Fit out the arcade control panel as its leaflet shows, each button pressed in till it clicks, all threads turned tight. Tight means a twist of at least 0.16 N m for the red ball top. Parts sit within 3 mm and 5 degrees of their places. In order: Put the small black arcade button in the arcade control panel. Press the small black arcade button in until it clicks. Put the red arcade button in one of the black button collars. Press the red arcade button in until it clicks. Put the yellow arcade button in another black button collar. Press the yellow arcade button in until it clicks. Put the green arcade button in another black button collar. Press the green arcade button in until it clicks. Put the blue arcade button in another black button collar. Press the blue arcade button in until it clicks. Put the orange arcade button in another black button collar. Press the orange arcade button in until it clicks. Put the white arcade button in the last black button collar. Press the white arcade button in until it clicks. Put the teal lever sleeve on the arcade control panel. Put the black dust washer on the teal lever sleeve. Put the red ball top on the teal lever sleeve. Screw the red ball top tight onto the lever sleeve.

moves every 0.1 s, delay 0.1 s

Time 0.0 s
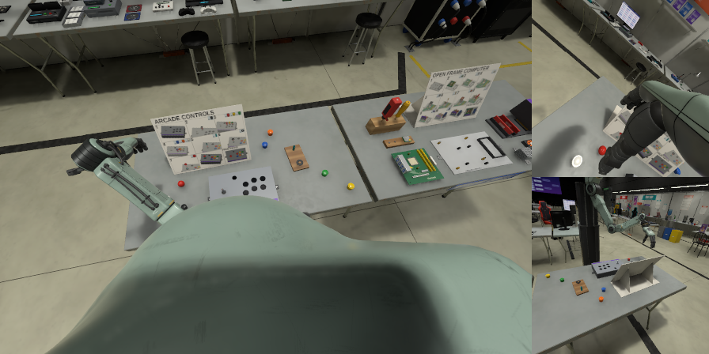C562 R371668350500600500471500596115t519487648i527625649m505626650r484626645e447647277

hold
R500495500
R500489500
R500482500
R500478500
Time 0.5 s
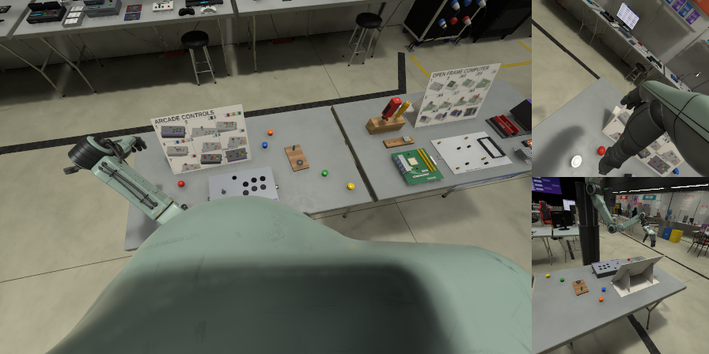C562 R371665350500600500471500596115t519487648i527625649m505626650r484626645e447647278

R500479500
R500484500
R500491500
R500496500
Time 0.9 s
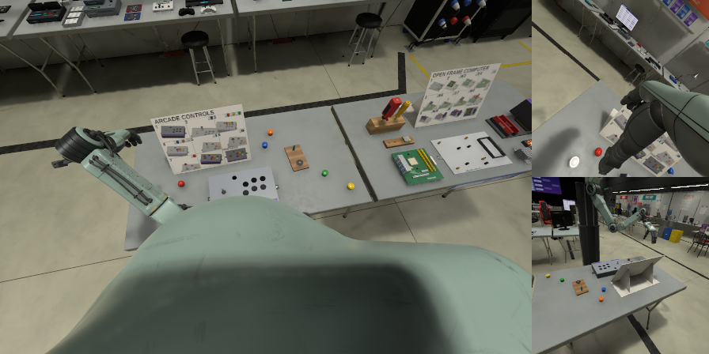C562 R371656350500600500471500596115t519487648i527625649m505626650r484626645e444644280

hold
hold
hold
B500500498
B501500492
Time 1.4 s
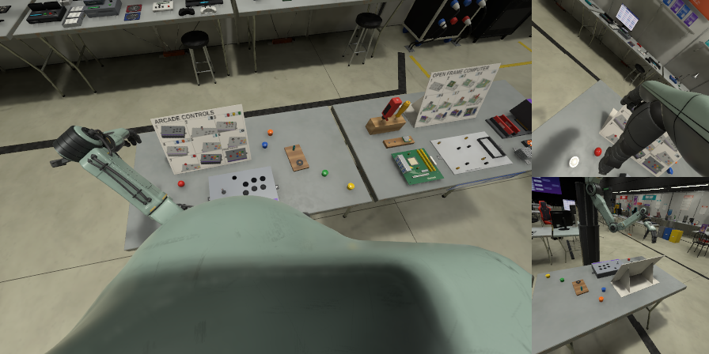C562 R371656350500600500471500596115t519487648i527625649m505626650r484626645e443644280

B502500483
B503500475
B505500468
R502500501 B506500461
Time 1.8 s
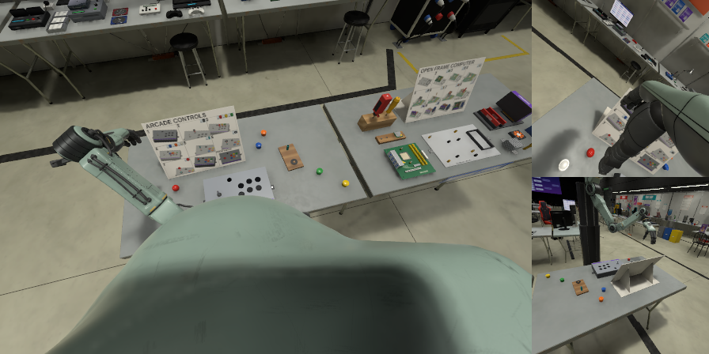C562 R371656350500600500471500596115t519487648i527625649m505626650r484626645e443644279

B506500454
R501500501 B506500449
B507500444
B508500440
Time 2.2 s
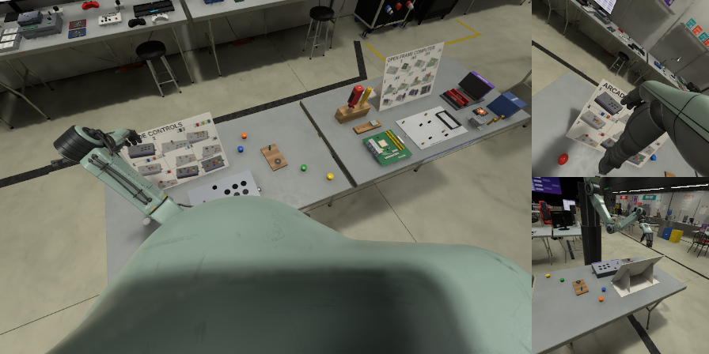C562 R371656350500600500471500596115t519487648i527625649m505626650r484626645e443644279

B509499438
B509499436
B508499435
R501500500 B508499436
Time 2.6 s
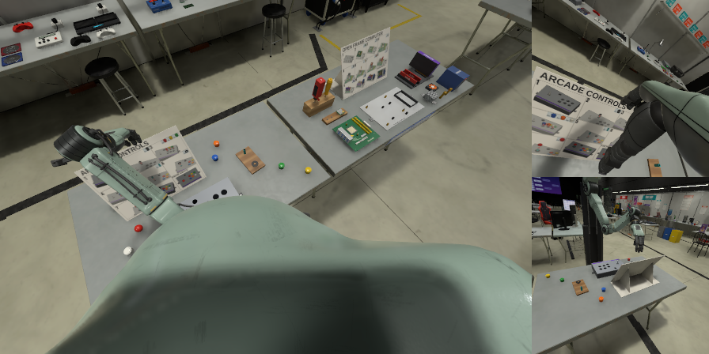C562 R371656350500600500471500596115t519487648i527625649m505626650r484626645e443644278

B509499437
B509499439
B508500443
B507500448
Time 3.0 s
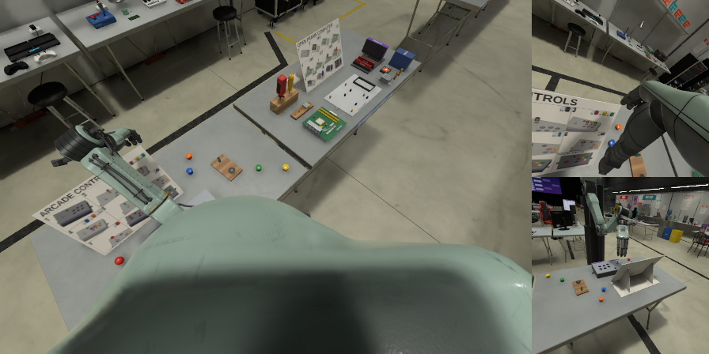C562 R371656351500600500471500596115t519487648i527625649m505626650r484626645e443644278

B506500452
R500499498 B505500458
B505500465
B504500472
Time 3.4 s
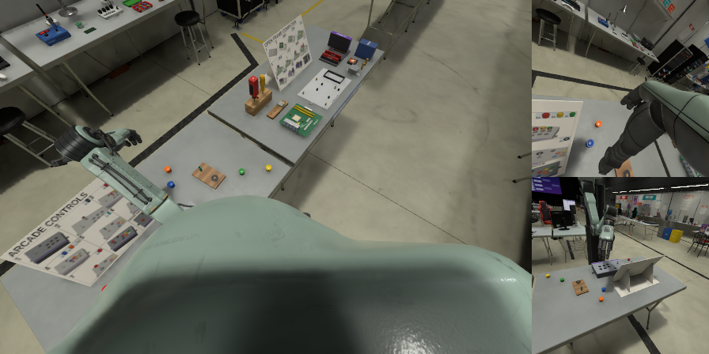C562 R371656350500600500471500596115t519487648i527625649m505626650r484626645e443644279

R499500500 B502500479
R499500499 B501500487
R499499498
hold
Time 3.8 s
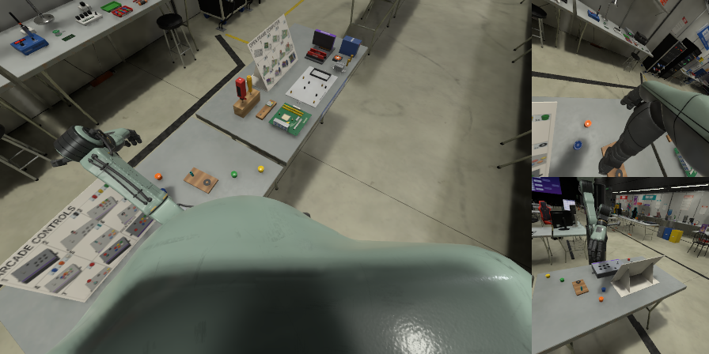C562 R371656350500600500471500596115t519487648i527625649m505626650r484626645e443644280

hold
hold
hold
hold
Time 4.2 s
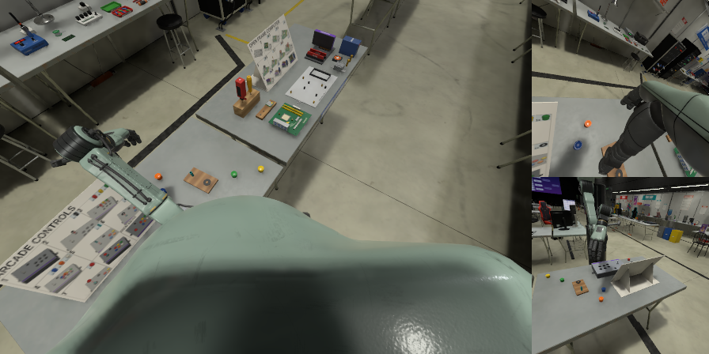C562 R371656350500600500471500596115t519487648i527625649m505626650r484626645e444644280

hold
R500504500e500504500
R500511500e500511500
R500518500e500518500
R500522500e501521499
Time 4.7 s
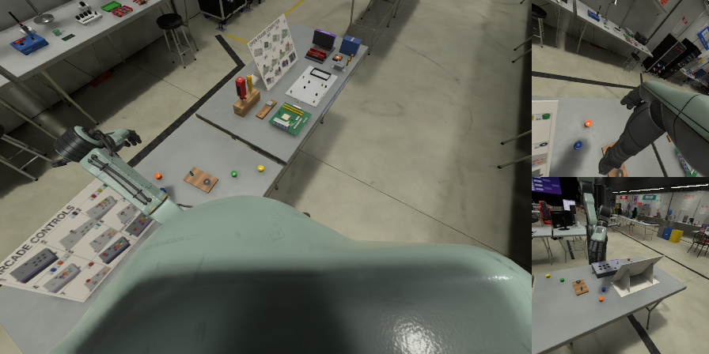C562 R371656350500600500471500596115t519487648i527625649m505626650r484626645e443644280

R500525500e502522499
R500524500e502521499
R501520500e500520500
R500519500e500520500
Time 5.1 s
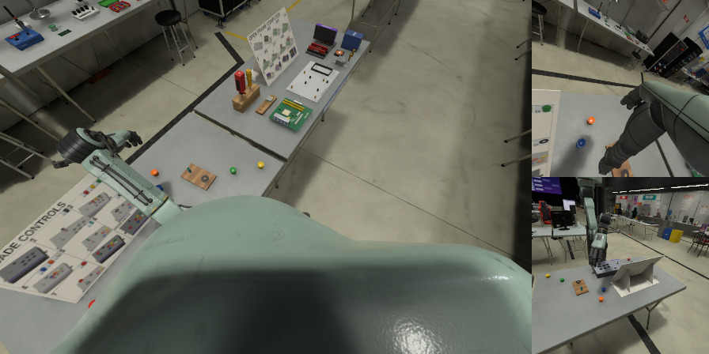C562 R371658350500600500471500596115t519487648i527625649m505626650r484626645e444644280

R500520500e500520500
R500520500e500520500
R500519500e500520500
R500519500e500520500
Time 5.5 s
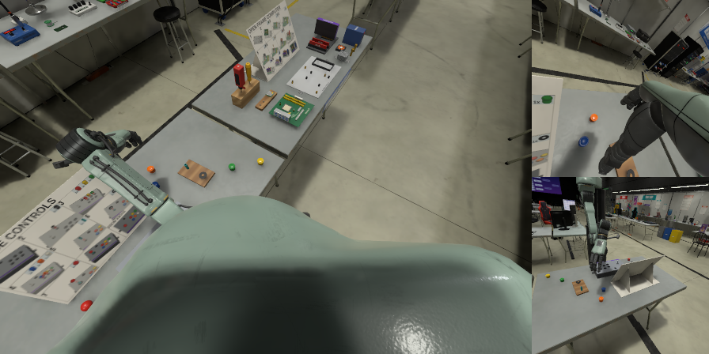C562 R371658350500600500471500596115t519487648i527625649m505626650r484626645e444644280

R500519500e500520500
R500518500e500520500
R500514500e498518501
R500508500e498512501
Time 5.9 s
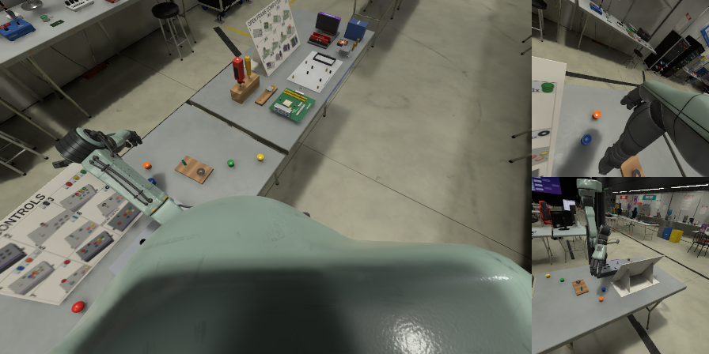C562 R371657350500600500471500596115t519487648i527625649m505626650r484626645e444644280

hold
hold
hold
hold
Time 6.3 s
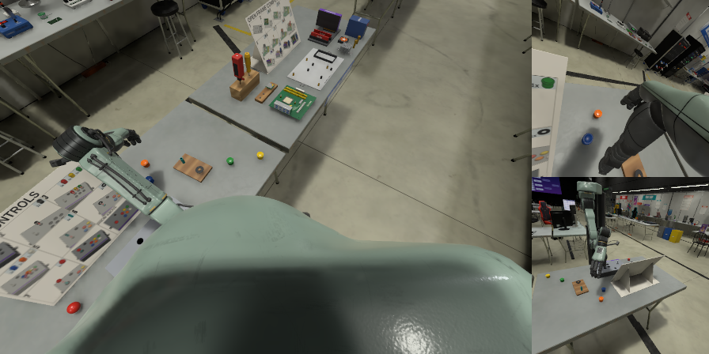C562 R371656350500600500471500596115t519487648i527625649m505626650r484626645e443644280

hold
hold
Ri501500500r500490501
Ri502500500m502500500r500456495
Ri503500500r502427464
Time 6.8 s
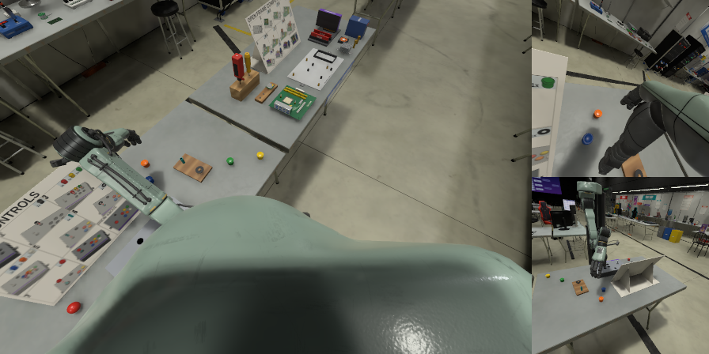C562 R371656350500600500471500596115t519487648i528625649m505626650r484619646e443644280

Rm503500500r503439441
Rr503471447
Rm501500500r501494473
Rr500500490
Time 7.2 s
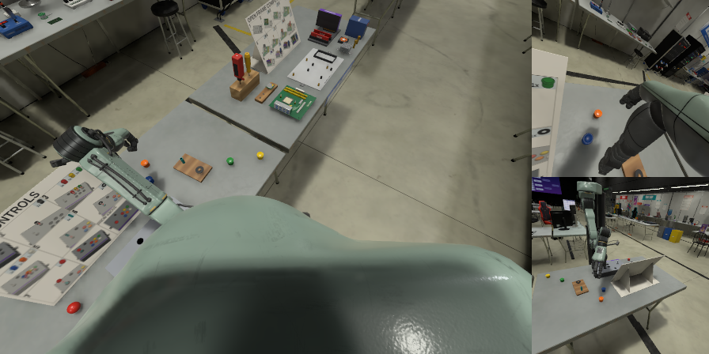C562 R371656350500600500471500596115t519487647i530625649m508626650r487548587e443644280

Rr500500494
R500501494t500503501i500494501m500497500
R500503484500498500500t500507501i500491501m500493500
R499505472500496500500t500510501i500489500m500490500
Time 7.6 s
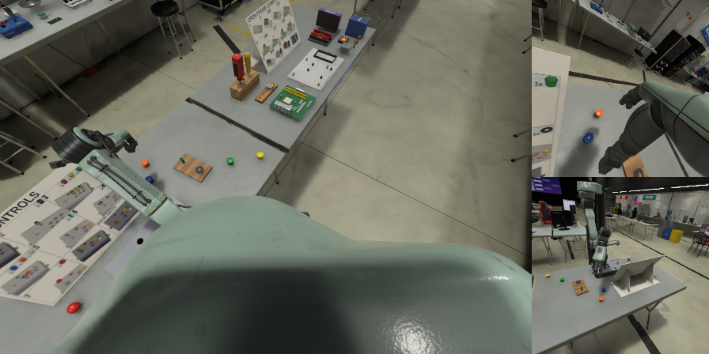C562 R370656348500600500470500595115t520488648i530621650m508624650r487548580e444644279

R498507461500495500500t500510500i500490500m500489500
R497509452500493500500t500510500i500490500m500489500
R498510448500491500500t500510500i500490500m500489500
R498510448499489499500t500511500i500489500m500490500
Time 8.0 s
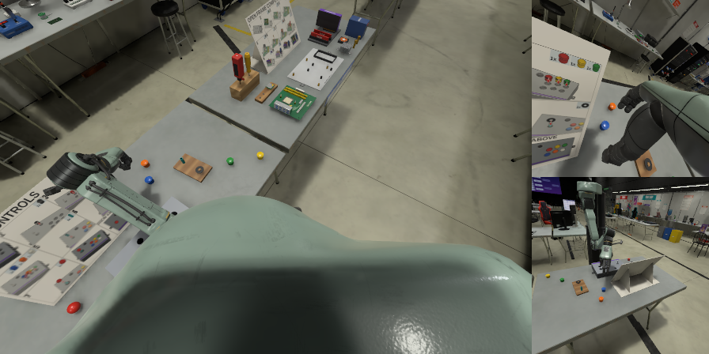C562 R369660330500600501461499592087t520502649i530607650m508610650r487548579e448649271

R497510448499488499500t500511500i500489500m500490500
R497510447499487500500t500511500i500489500m500489500
R497510446499486500500t500510500i500495500m500489500
R497510447499485500500t500509500i500495500m500495500
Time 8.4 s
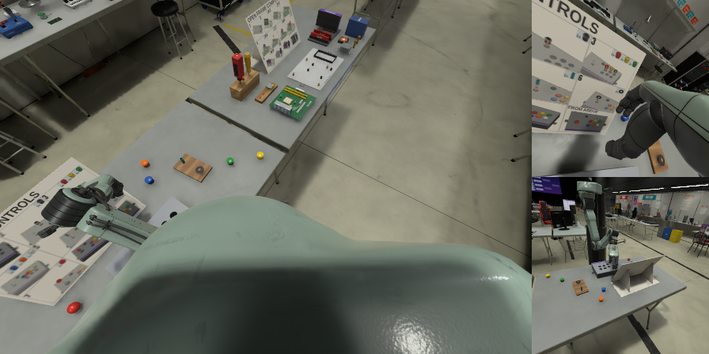C562 R368664306500600501444500583060t520515649i530593650m508596650r487548579e454655260

R497510447499484500500t500502500m500495500
R497511447499484500500t500502500
R497511447499484500500i500498500m500498500
R497510448499485500500t500509499i500495499m500496499r500501498
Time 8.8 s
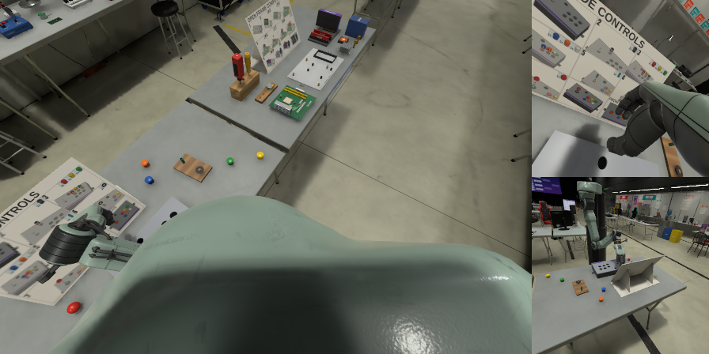C562 R367669282500600501426499567050t520521649i530590650m508590650r487548579e462659252

R497510447499485500500t500502500i501500500m500499500r500501500
R497511447499485500500r500500501
R497511447499486500500i500502500
R497511448499488500500m500501500
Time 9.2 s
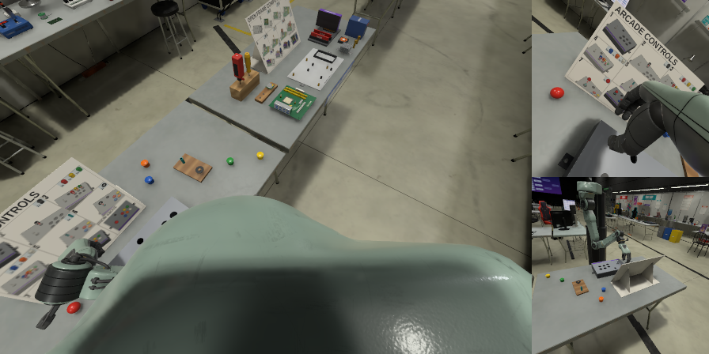C562 R365673258500600501413500549046t520524649i531589650m508589650r487549580e467660246

R497512448499489500500
R497512448499490500500
R497512448499492500500
R497512450499494500500
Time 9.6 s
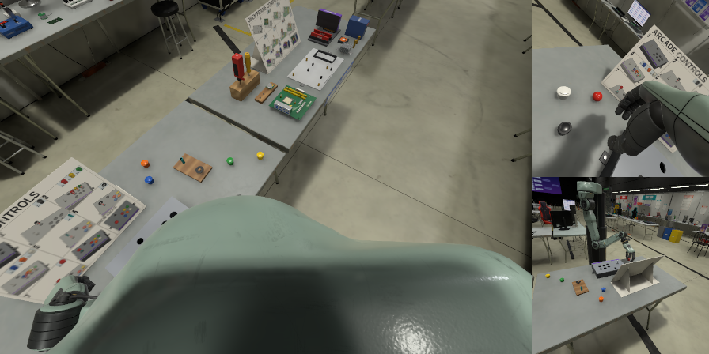C562 R364679235500600501406500534047t520523649i530589650m508589650r487548580e469661241

R497513453499496500500
R498513462499497500500
R499512475
R499508487
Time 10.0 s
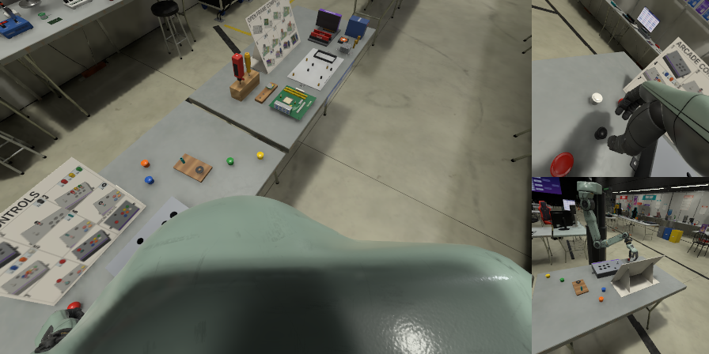C562 R363684216501600501404500528047t520523649i530589650m508589650r487548580e468660237

R500502495
hold
hold
hold
hold
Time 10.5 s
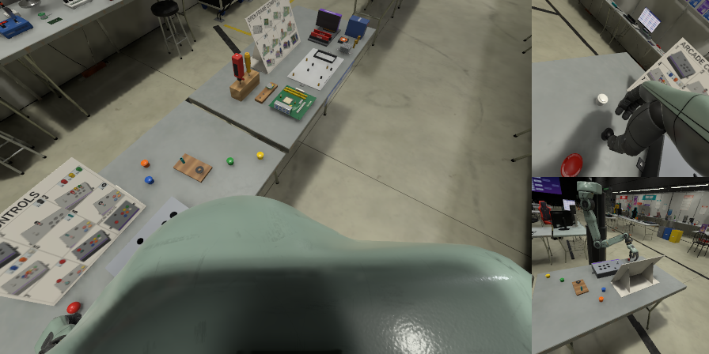C562 R363686213500600500404500528047t520523649i530589650m508589650r487548580e468660236

R502506501t500504500i500497500m500497500
R504513502t500505500i500496500m500495500
R504518502t500505500m500495500
R503520501t500504500i500496500m500495500
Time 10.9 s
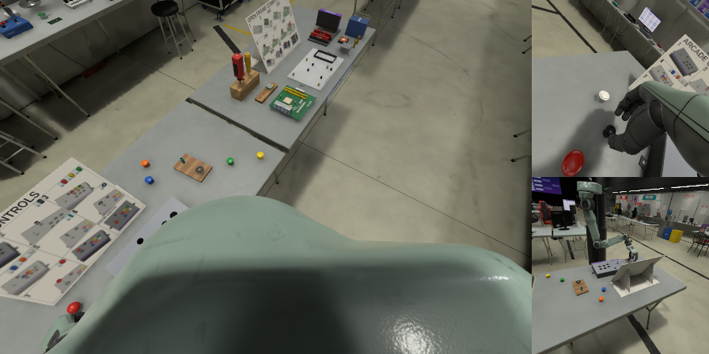C562 R364690214501600500404501528039t520527649i530586650m508586650r487548580e470661237

R501517500t500504500i500496500m500495500
R500513500t500504500i500496500m500495500
R500507500t500504500i500496500m500495500
Rt500505500i500496500m500495500
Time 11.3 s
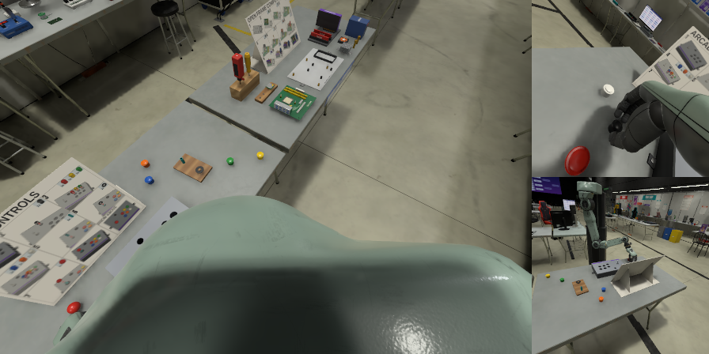C562 R364696214501600500404501528029t520532649i530581650m508580650r487548580e473661238

Rt500505500i500496500m500495500
Rt500505500i500496500m500495500
Rt499500500i500496500m500500499
Rt499502499i500501500m500499499
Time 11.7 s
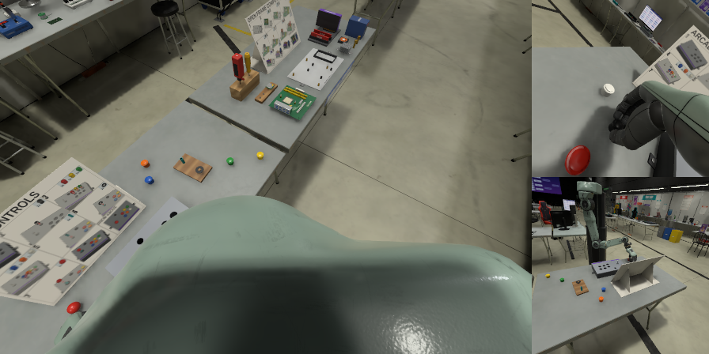C562 R364697214500600500404500528022t520535649i531577650m508575650r487548580e473662238

Rt500507498i500499500m500497499r500500499
Rt501512497i500498499m500495499r500500496
Ri499496498m500494498
Ri499495499r500500496
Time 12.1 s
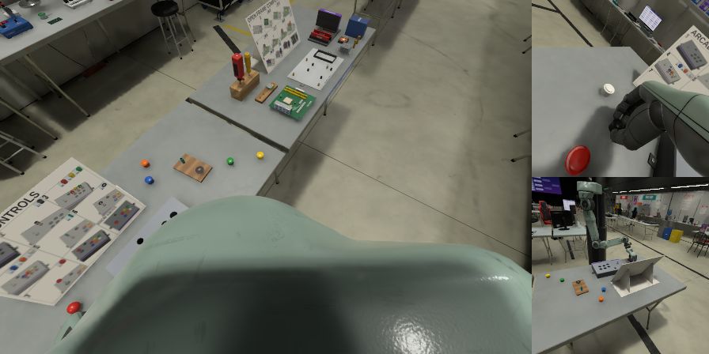C562 R364697214500600500404500528020t520537648i531577650m508575650r487548577e473662238

Ri499495499m499494498r500500497
Rr500500497
R500498501t501510498r500501497
R499490503t501511497r500501497
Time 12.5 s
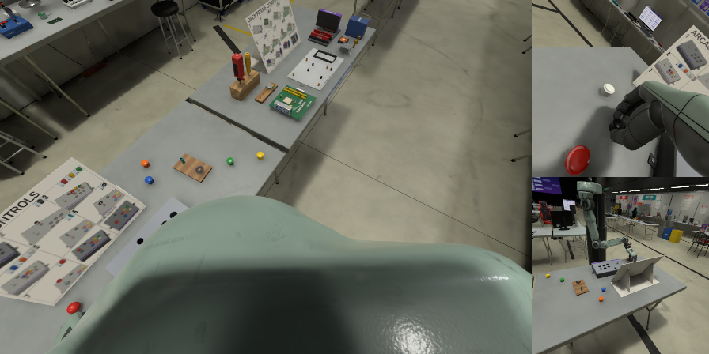C562 R364696214500600500404500528019t520537649i531577650m508575650r487548573e473662238

R498481509r500501497
R497475522i499495498m500494498r500501497
R496473534499501499500
R497476544499501497500r500501498
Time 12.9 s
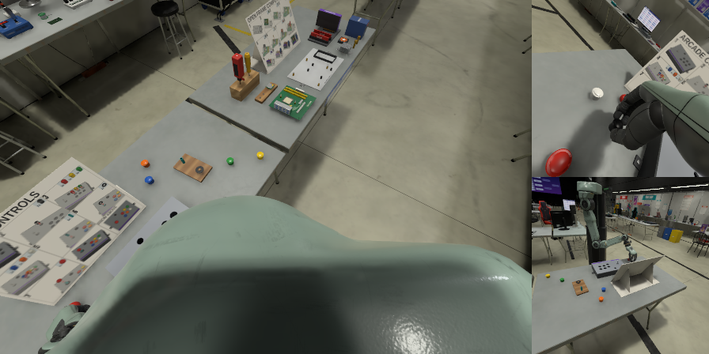C562 R363688221500600500404500528019t520537648i530577650m508575650r487550569e471661238

R499481549499500496500
R502484551499501496500
R506486552499501496500
R510489552500501495500
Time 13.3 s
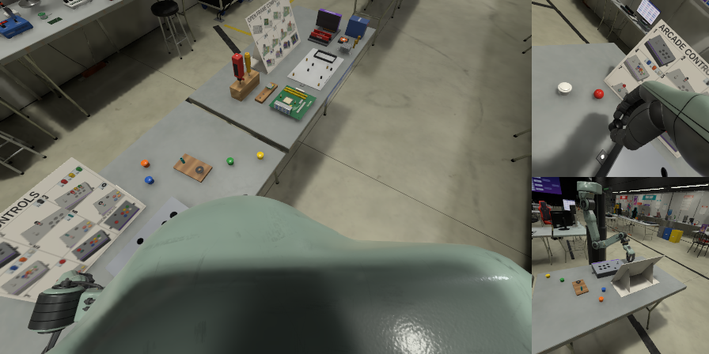C562 R364679243506600497405506529019t520537648i530577649m508574650r487551568e467660243

R513491552500501495500
R516494551499501496500
R519496550499501496500
R522499545500501497500
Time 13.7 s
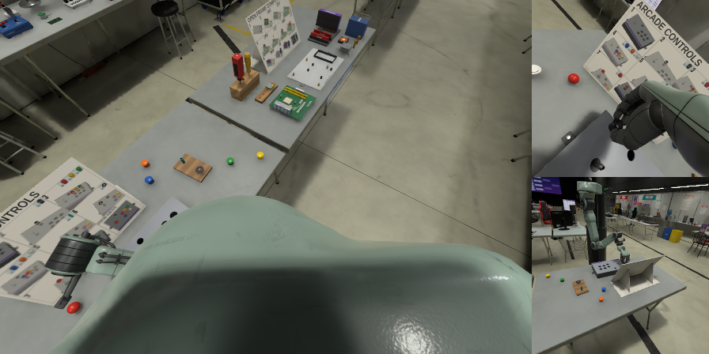C562 R371676266512599495406513530019t520537648i530577649m508574650r487551568e466660249

R522502538500501498500
R518507526
R511510515501500499500
R505507506
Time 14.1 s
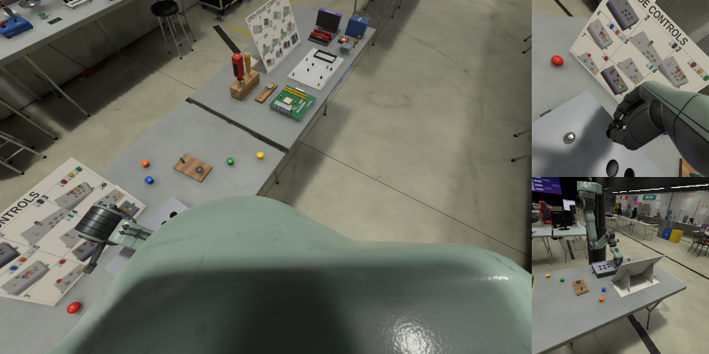C562 R379677281514599494406515531019t520537648i530577649m508574650r487551568e469661253

hold
hold
hold
hold
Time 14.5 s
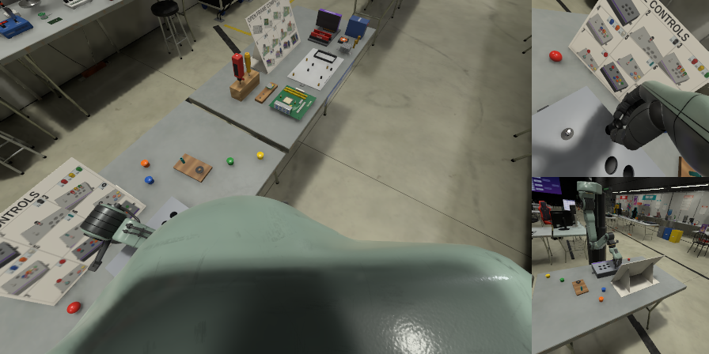C562 R380679282515599495406516531019t520537648i530577649m508574650r487551568e471661253

R502506500
R504512500
R504510500
R502505500
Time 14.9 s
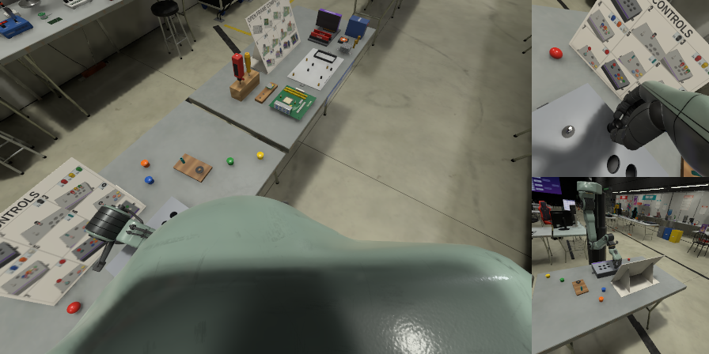C562 R381682282515599495406516531019t520537648i530577649m508574650r487551568e472661253

R499502500
R497502500500500501500
R500503500502500505500
R504504499503500509500
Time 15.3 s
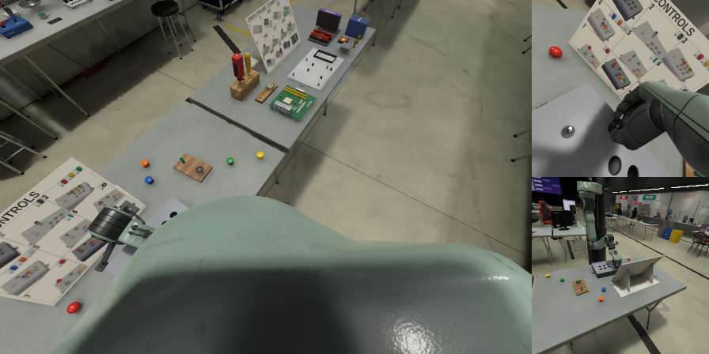C562 R381683282513599495406514531019t520537649i530577649m508574650r487551568e474662252

R503502499502500507500
hold
hold
hold
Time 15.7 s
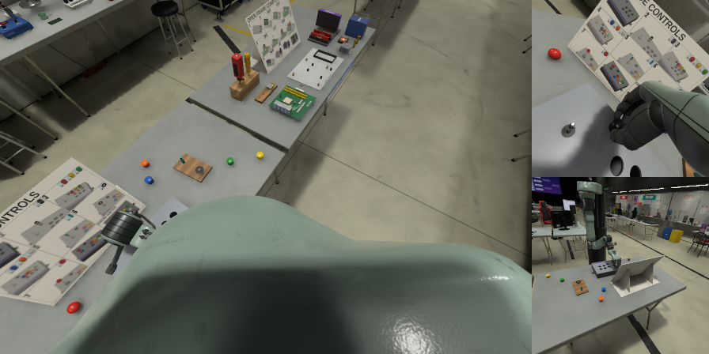C562 R381684282505600498405506531019t520537649i530576649m508574650r487551568e480663250

R502501499501500503500t501508498i500496499m500496498r500501500
R503502499502500506500t500503500i500499500m500499500
R502502500t500499500i500501500m500501500r500499500
R501502500r500499500
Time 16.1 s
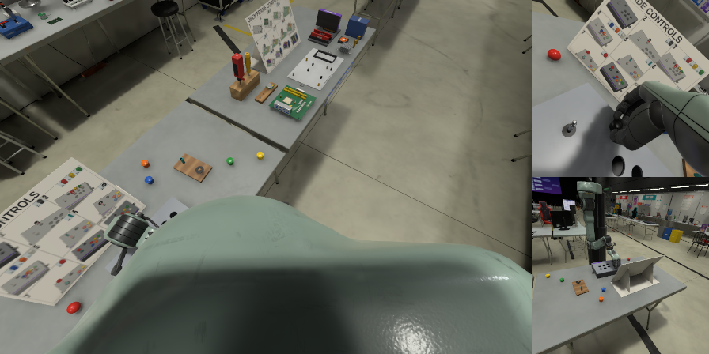C562 R382684281501600500405501531021t520536649i531577649m508575650r487552568e483663249

R500502500500500501500i500501500m500501500
Rt500499500i500501500m500501500
R501499500t500497500i500503500m500503500
R501497500t500492499i500507500m500509499r500499503
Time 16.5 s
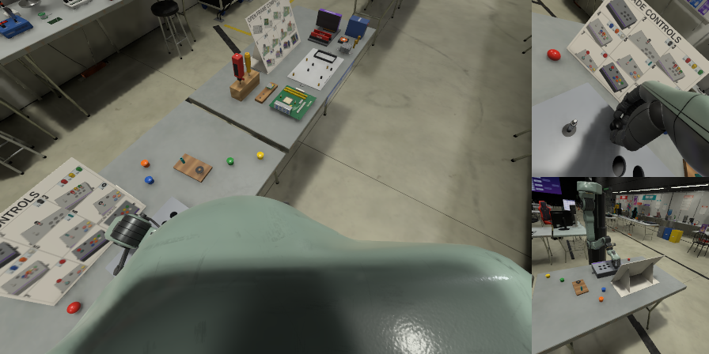C562 R382685281499600500405500531024t519535649i531578649m508576650r487550568e485663248

R500494500t500490500i500511501m500511500r500499506
R498491501t500489500i500512501m500512500r500498508
R492489503501500503500r500499507
R486490505503500507500r500499505
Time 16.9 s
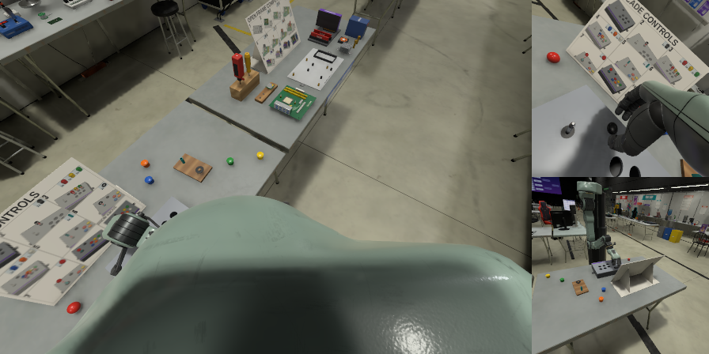C562 R381682282499600500405499531048t519523649i531591650m508589650r487549575e484663248

R482495507503500509500i500500499r500500503
R482501508502500508500i500499500r500500502
R489507505502500505500i500499500
R496510502
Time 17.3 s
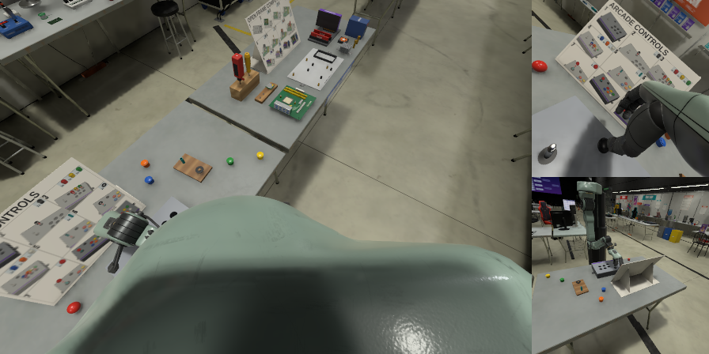C562 R373681285488599504406487531052t519521649i531592650m508591650r487548579e483663249

R500511500
R501511500
hold
R500510500
